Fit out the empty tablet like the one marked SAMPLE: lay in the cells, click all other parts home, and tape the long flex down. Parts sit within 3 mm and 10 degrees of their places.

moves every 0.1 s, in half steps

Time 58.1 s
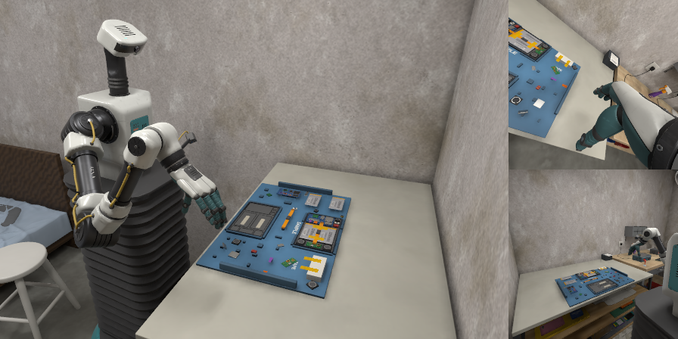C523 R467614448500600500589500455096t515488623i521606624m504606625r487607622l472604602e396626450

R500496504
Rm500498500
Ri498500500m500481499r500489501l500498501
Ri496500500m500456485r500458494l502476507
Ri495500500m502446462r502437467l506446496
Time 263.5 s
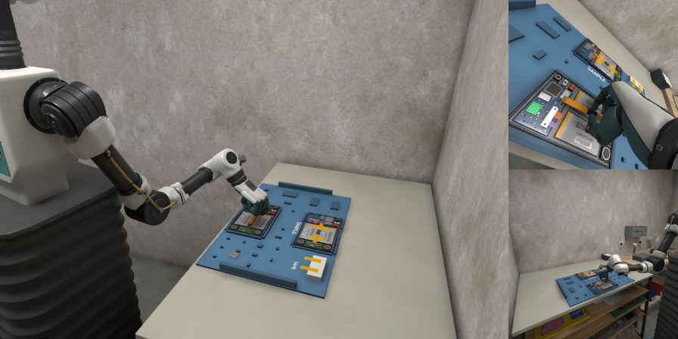C523 R500658518500600500593500464002t517534607i519556609m507545563r490542557l478542551e424618467

R488504499
hold
hold
hold
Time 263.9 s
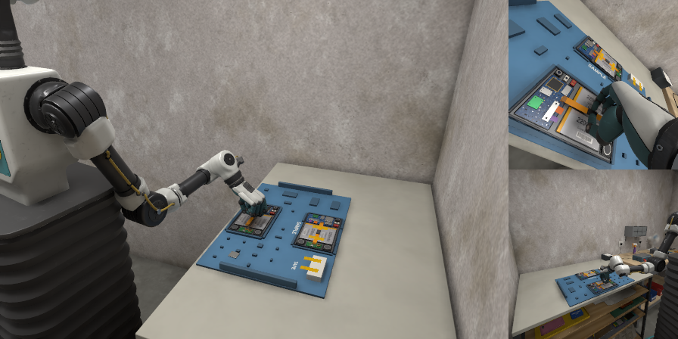C523 R499659518500600500593500464002t517534607i519556609m507545563r490543556l478541551e423619467

hold
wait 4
R496504500506504498500
R496512498510508497500
R496514498508506497500
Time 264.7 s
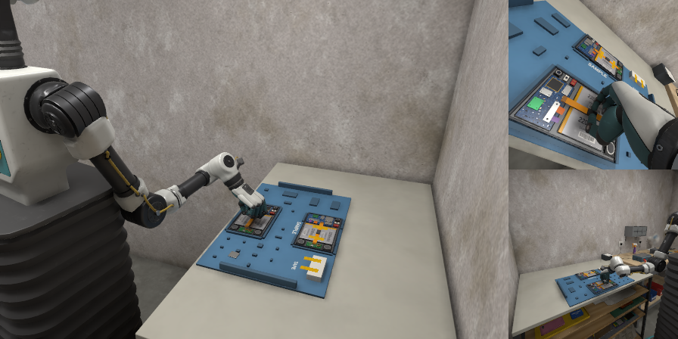C523 R499661518501600504592501461002t517534607i519556609m507545563r490543556l478541551e422619466

R498506498
R498502500
R498500500
hold
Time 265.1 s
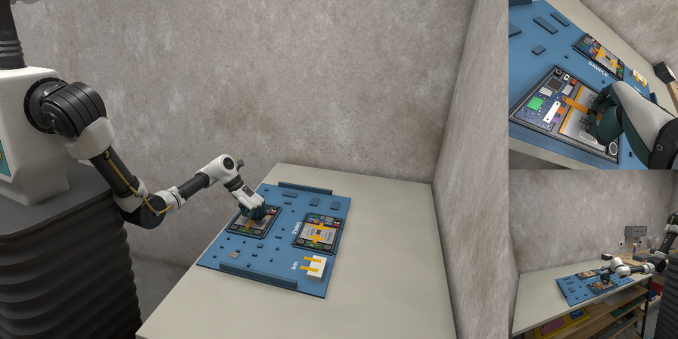C523 R499662518502600505592500461002t517534607i519556609m507545563r490543556l478541551e422620465

hold
Rt501508496i501492495
Rt500503499i500497499
Rt500499500i500501500
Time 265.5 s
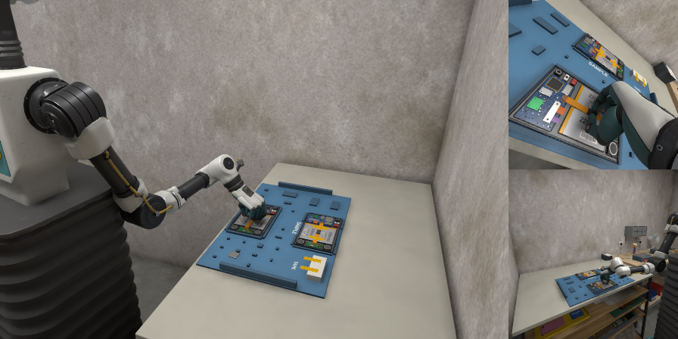C523 R499662518502600505592500461002t517534607i518556609m507545563r490543556l478541551e422620465

Rt500496501i500503500
Rt500497500
Rt500500499i500504500m500499503r500499502l501499502
Rt500502499i500502499m500499507r500497504l500499503
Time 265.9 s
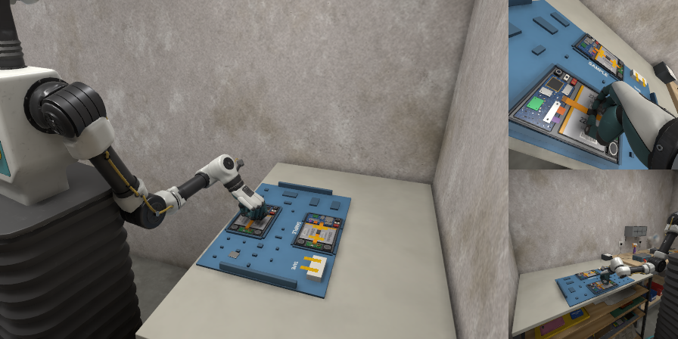C523 R499662518502600505592500461006t517532606i518560609m507544565r490542557l478541552e422620465

R498490500m500498507r500498506l501497504
R494484500m499500506r500499503l501499505
R480486503499500510500m499500504r500500502
R466496506497500520500m500501503r500500502l500500503
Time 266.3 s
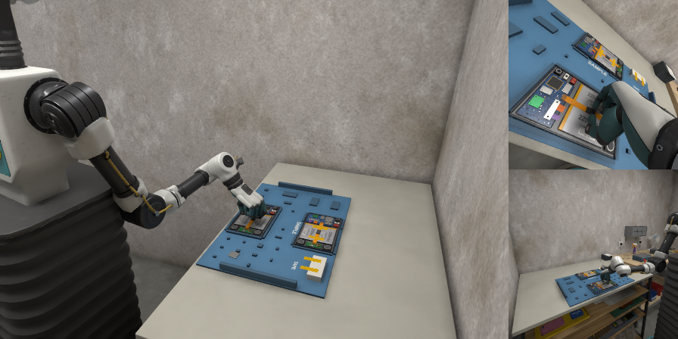C523 R497660518498600504592504461004t517533606i518561608m506543572r490540562l479539557e422620465

R472500506497500516500
R486504503499500508500r500500502l500500502
R496514500500500504500m500500501r500500502
R500522496500500504500r500500502
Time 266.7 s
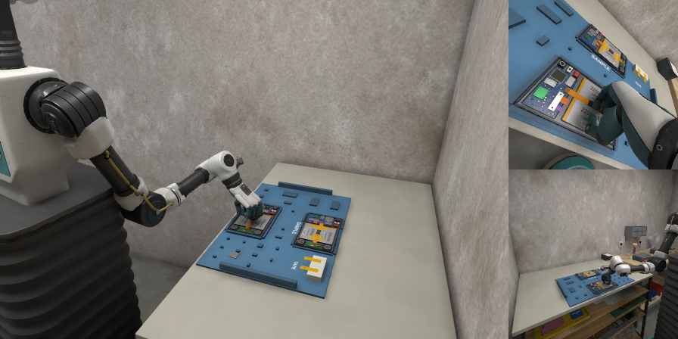C523 R494661519492600503591509461004t517533606i519559606m506544574r490540565l478539559e422619467

R496530496498500506500i499501501
R492536496498500508500i499502503
R490536497i498504505
Ri498506508
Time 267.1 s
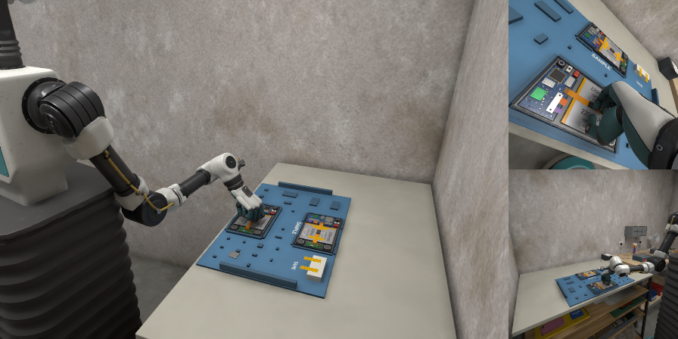C523 R495663518491600504591509460002t517533606i520556601m506543574r490540566l479539560e423619467

hold
Ri497509510
Ri497510511
R488522499498498504500i496511512
R490508501498498502500i496512513
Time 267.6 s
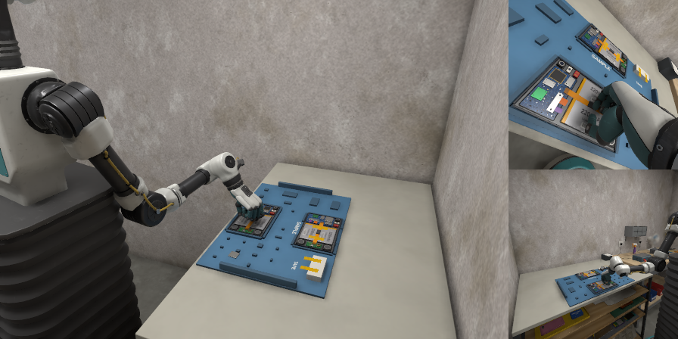C523 R495662519492600504592509461003t517533606i519557605m506543574r490540566l479539560e423619467

R490498501498500502500i496513511
R492492501500500502500
R494488500500500500500
R496480498
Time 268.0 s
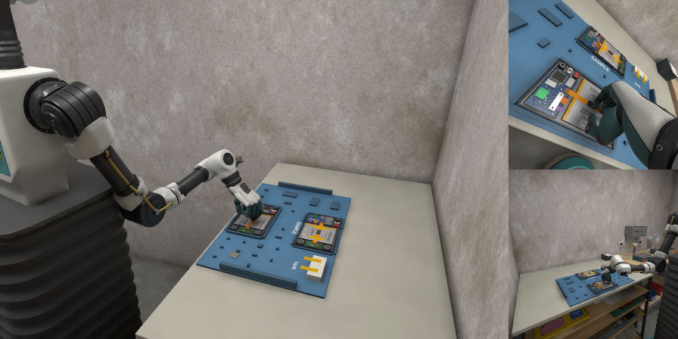C523 R494659519493600504592508461007t517533606i516566614m506544574r490540566l479539560e422619467

R494480500i499505501
Ri500497497
Ri502493494
Ri501493495
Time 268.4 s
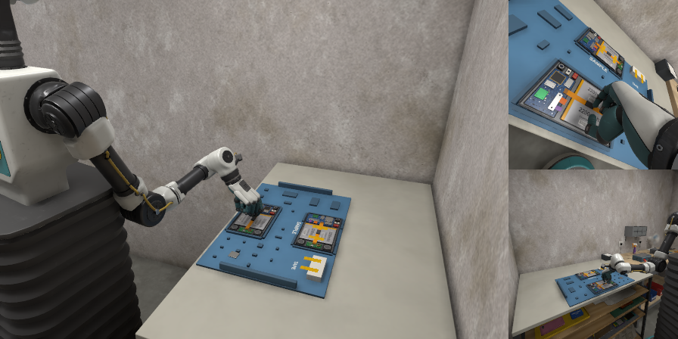C523 R493658519492600504592508461006t517533606i517564610m506544574r490540566l479539560e421619467

R498496500i501496497
R498496498t500494500i500506498
R495494486t500489501i499509499
R490492469
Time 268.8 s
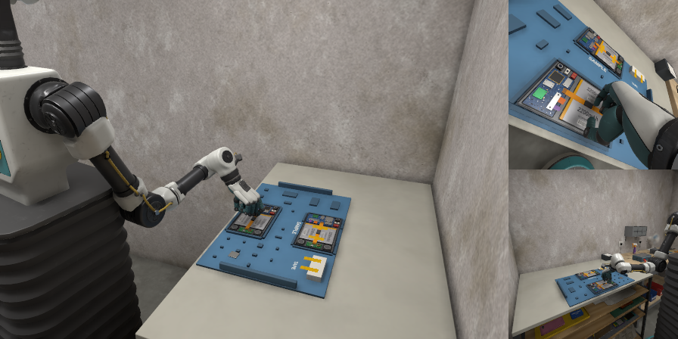C523 R493657518492600504592509461016t517525607i517569607m506544574r490540566l479539560e421619466

R485492447498502498500t499495500
R479494425496502496500
R474498402496502494500
R469498388498502494500
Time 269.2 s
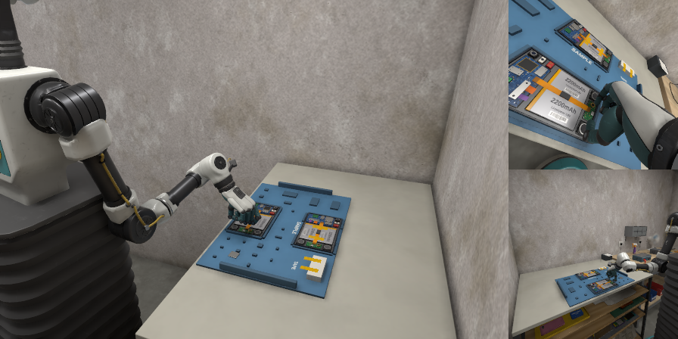C523 R489657501495600502591505460020t516522606i517571608m506544574r490540566l479539560e418624454

R467498384498502494500
R469498386496502496500
R472506396496502496500
R475514412496502496500
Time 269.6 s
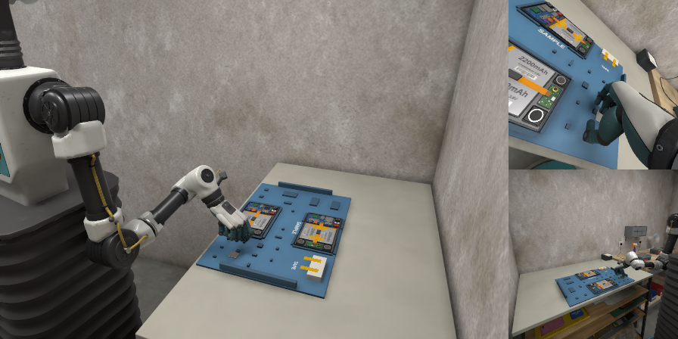C523 R484658479499600501591501458020t516522606i517571608m506544574r490540566l479539560e413625430

R482518437
R489516459498502498500
R495508482
R496502496
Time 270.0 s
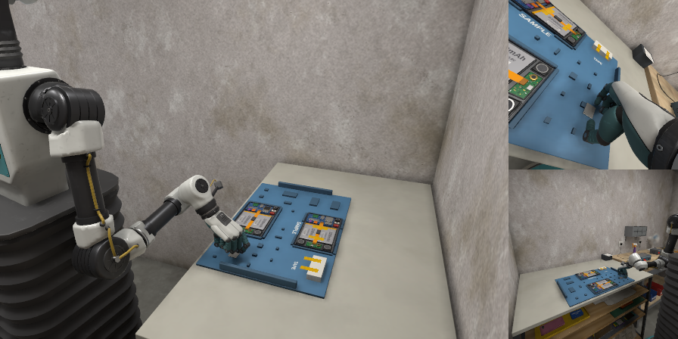C523 R482661471500600500591500457020t516522606i517571608m506544574r490540566l479539560e411623418

hold
hold
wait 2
R500500504
hold
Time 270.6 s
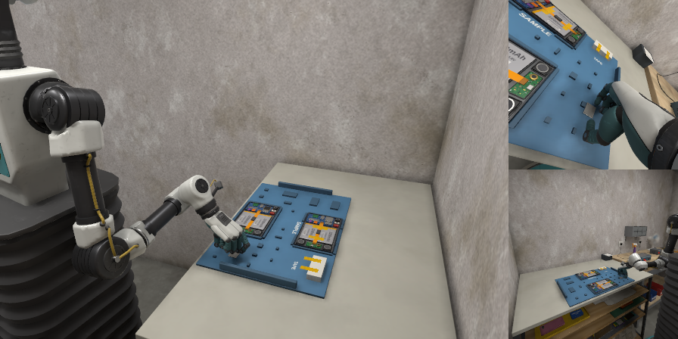C523 R482661471500600500590500457020t516522606i517571608m506544574r490540566l479539560e411623418

hold
R500498504
hold
hold
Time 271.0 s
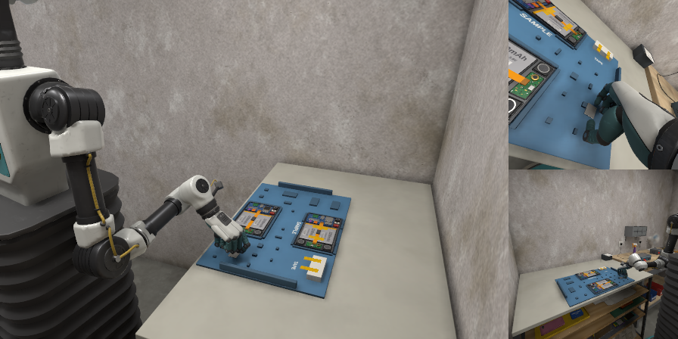C523 R482661472500600500590500457020t516522606i517571608m506544574r490540566l479539560e411624419

R504508498
R510518497
R510520497
R506514498
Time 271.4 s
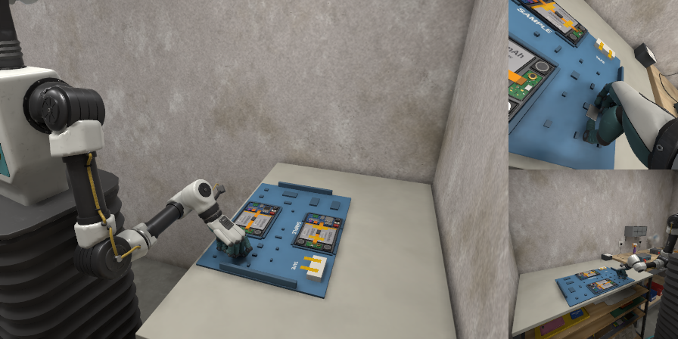C523 R484665471500600500590500457020t516522606i517571608m506544574r490540566l479539560e412623418

R500506500
R498502502
hold
Rt501500500i500501501
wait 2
Rt500505500i500496501
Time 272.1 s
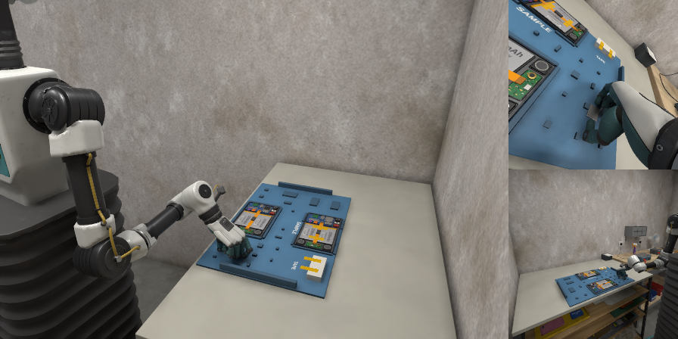C523 R484665471500600500590500457020t517523606i517571607m506544574r490540566l479539560e412623418

hold
Rt500504500i500495500
Ri501495500
Rt501501500i501495500
